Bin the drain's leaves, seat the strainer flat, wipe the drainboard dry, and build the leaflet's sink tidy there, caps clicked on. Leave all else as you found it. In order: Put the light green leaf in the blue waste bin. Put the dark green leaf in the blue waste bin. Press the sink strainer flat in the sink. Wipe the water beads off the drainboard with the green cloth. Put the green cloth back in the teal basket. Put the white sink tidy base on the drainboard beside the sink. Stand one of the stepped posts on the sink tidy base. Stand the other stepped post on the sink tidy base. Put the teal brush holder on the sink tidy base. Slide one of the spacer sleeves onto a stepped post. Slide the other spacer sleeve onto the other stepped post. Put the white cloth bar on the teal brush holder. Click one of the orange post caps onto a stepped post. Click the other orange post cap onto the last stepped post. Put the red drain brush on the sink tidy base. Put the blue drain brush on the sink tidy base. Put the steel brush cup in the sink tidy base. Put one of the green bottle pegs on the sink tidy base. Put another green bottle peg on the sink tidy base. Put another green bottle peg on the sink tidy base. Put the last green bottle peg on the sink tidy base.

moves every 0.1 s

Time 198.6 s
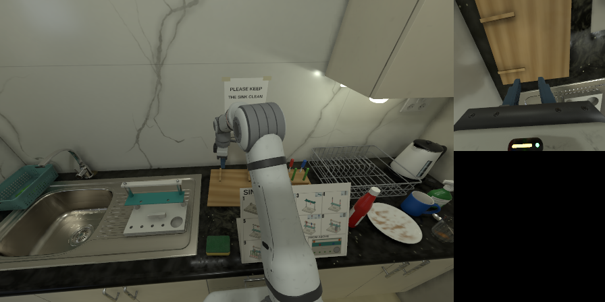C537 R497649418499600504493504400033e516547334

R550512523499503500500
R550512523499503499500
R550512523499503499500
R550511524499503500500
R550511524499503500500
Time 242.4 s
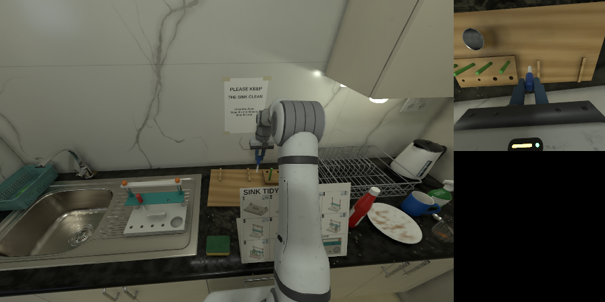C537 R538644421500600504400500497016e537546335

R457495475499499500500
R453494473
R451494472
R451493472499499501500
R451493472
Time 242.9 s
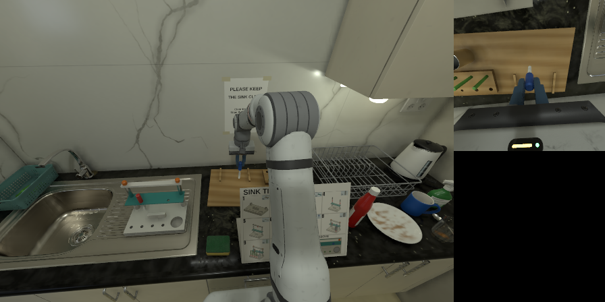C537 R513641406500600503400500495016e527537325

R451494472499499500500
R451494471499499500500
R451493471
R451493472499499501500
R451493472
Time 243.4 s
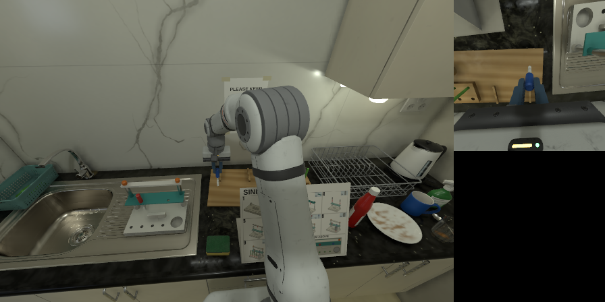C537 R486637391500600502400500494016e517533315

R451493473
R453493473499499500500
R456493475
R461494478
R465495480
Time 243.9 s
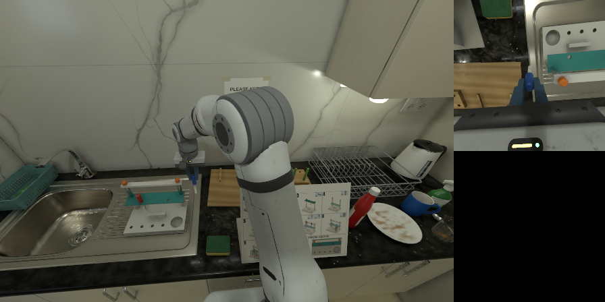C537 R463634377501600501400501493016e509531308

R467495482499499501500
R467495485
R468497489
R471498493
R475499497
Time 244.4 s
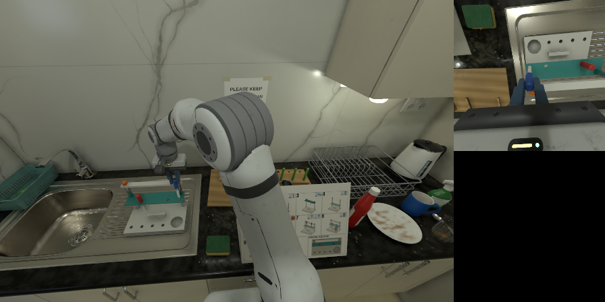C537 R446632371500600501400500492016e502533306

R478500499
R479501501
R480502503
R480502505
R482502506
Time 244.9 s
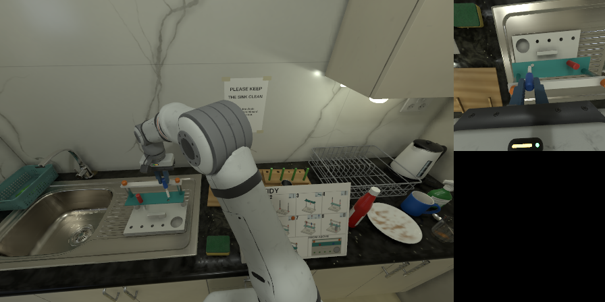C537 R435633372500600500400500492016e495537309

R489501503
R497500501
hold
hold
R500510500
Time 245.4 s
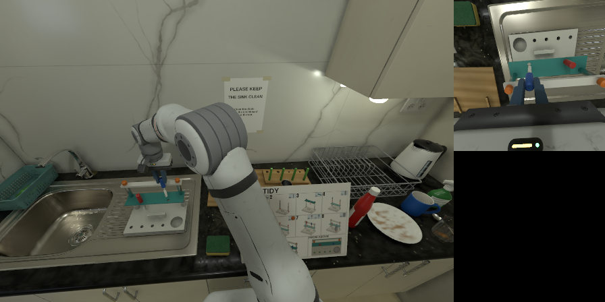C537 R433633373500600501400500492016e493539310

R501519501500500499500
R501519501
R500514501
R501515499
R501519499
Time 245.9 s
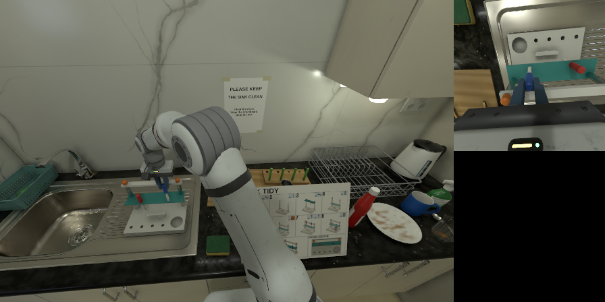C537 R434643373501600501400501492016e491541313

R500523500
R500525501
R500526500
R500523500
R500514500
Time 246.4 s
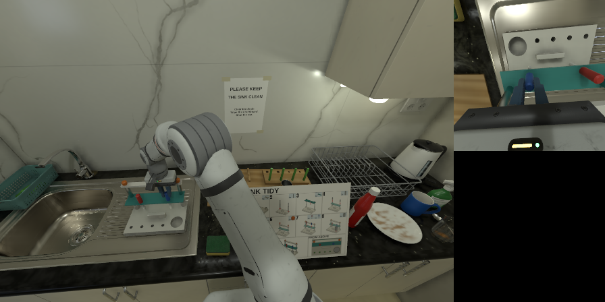C537 R434656373501600500400501492016e487546316

hold
hold
hold
R500501500500500500512
hold
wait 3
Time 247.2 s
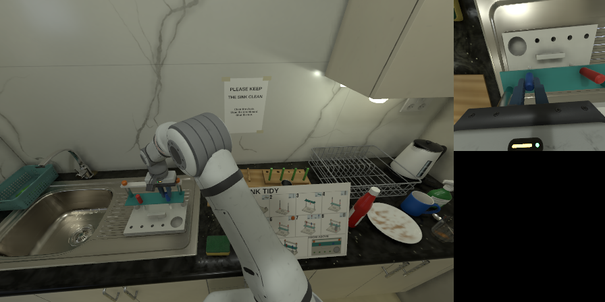C537 R434656373500600501400500492016e487546316

hold
hold
hold
hold
R500499500
R500491500
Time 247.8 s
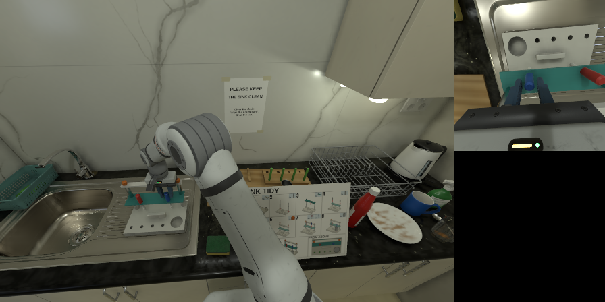C537 R434656373500600501400501492028e487546316

R501476500
R513470498500500500540
R534476496500501500540
R549486496500501500540
R555494495500501500540
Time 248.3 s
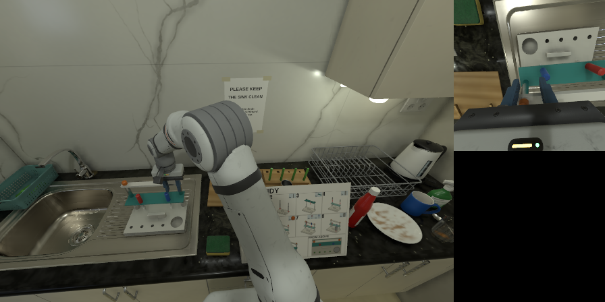C537 R446645372500600501400500493042e497537311

R556499495500501499534
R557500495
R557500496
R557500496499501500500
R557500499
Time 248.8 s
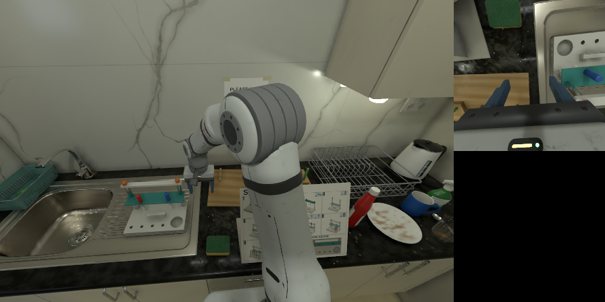C537 R477645370500600501400500494076e513529305

R557500501500501499500
R556500504
R556500507500501499500
R556500511
R556500514500501500500
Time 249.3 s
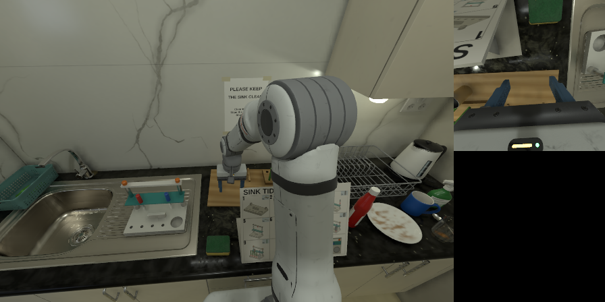C537 R507645373500600500400500496076e525526304

R555500517
R554500519500501499500
R552500522500501499500
R552500525500501499500
R552500527
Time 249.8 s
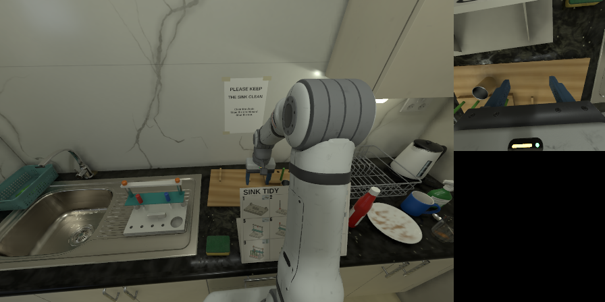C537 R536645383500600500400500497076e535528310

R551500527500501499500
R550500527
R551501527500501500500
R549508524
R546519520
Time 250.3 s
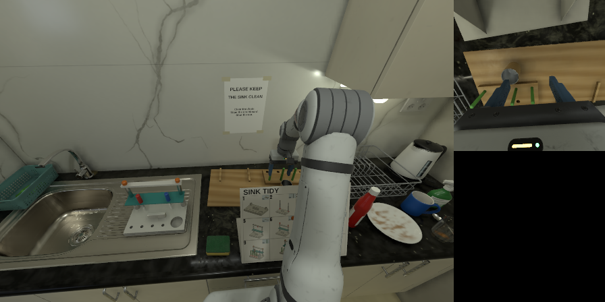C537 R563646397499600500400499499076e547536322

R537526515501501499500
R526528509
R514521504
R505510501
R501502500
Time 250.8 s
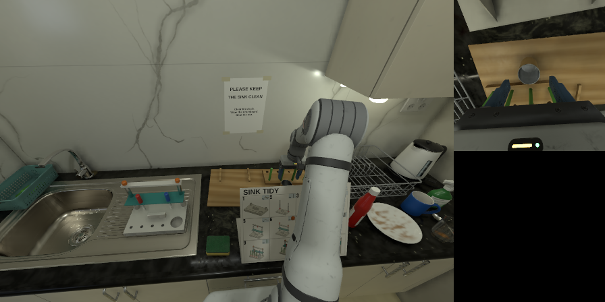C537 R575658402500600500400500500076e553543330

hold
hold
R500511500
R500522500
R500529500
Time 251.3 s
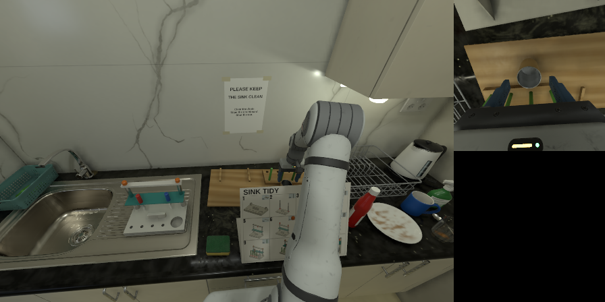C537 R575664402500600500400500500076e554545332

R500530500
R500525499
R500518499
R500510500
R500503500
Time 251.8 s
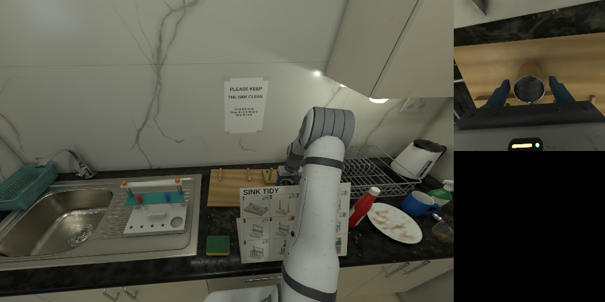C537 R575674402500600500400500500076e556551337

hold
R500499500500500500460
R500500500500500500460
R500500500500500500460
R500500499500500500460
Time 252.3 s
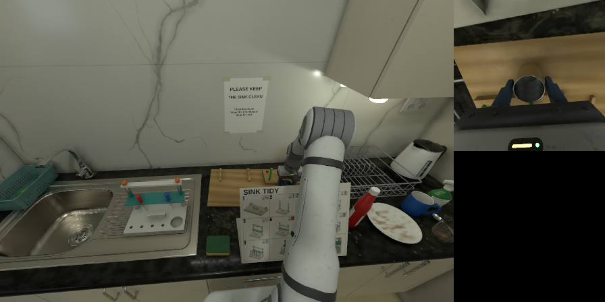C537 R575674402500600500400500500054e556551337

R500499499500500500460
R500499500500500500490
R500499500500500500490
R500500500500500500490
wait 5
R500484500
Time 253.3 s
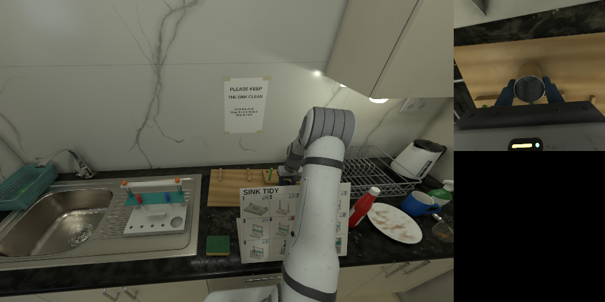C537 R575673402500600500400500500052e556551337

R499468499
R493457497
R484455494
R469465490500499500500
R456479486
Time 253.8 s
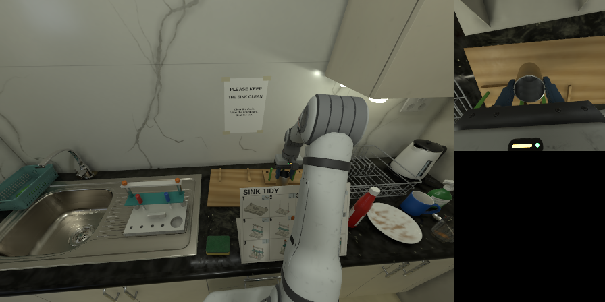C537 R566654399500600501400500499052e549540327

R449490484499499500500
R448493484
R448494484500499501500
R447494483
R447495483500499501500
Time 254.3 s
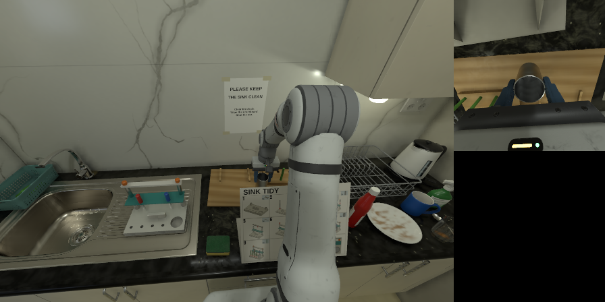C537 R537650390500600501400500497052e537533318

R448495484
R448495484500499500500
R448494483500499500500
R447494483500499501500
R448494484500499501500
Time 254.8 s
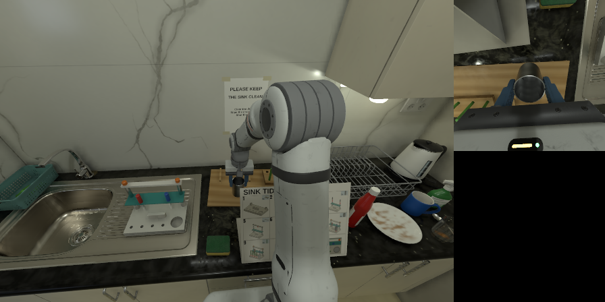C537 R509647380500600501400500496052e526529310

R448494484
R448494484499499501500
R448495484
R448495484500499501500
R447494484
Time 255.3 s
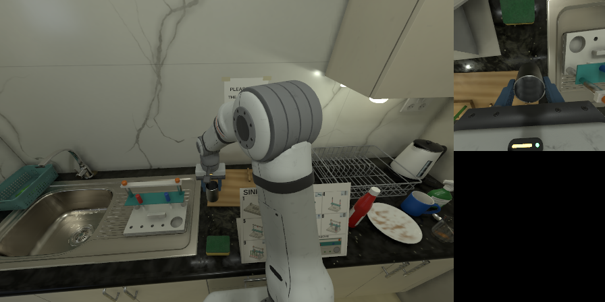C537 R481644371500600501400500494052e516528306

R447494484500499500500
R447495484
R448497484500499501500
R450505485
R454517486500499501500
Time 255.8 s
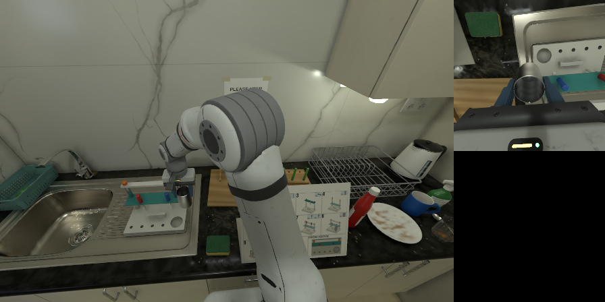C537 R454644363500600501400500493052e504531304

R464533489
R475542493
R484540495
R490531497
R495517498
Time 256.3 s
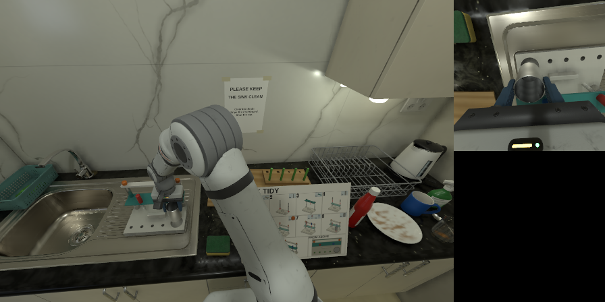C537 R443663359500600501400500492052e491540310

hold
hold
hold
R500509500
R500517499
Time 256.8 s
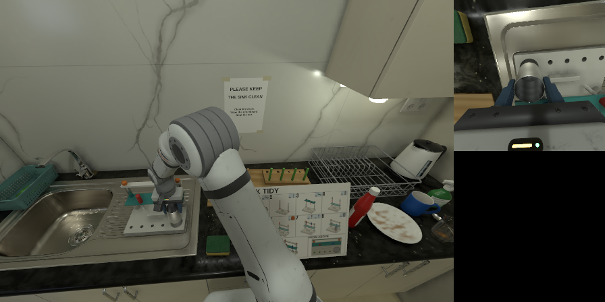C537 R443666359500600501400500492052e490541311

R500518499
R500514499
R501511499
R500510500
R500512501
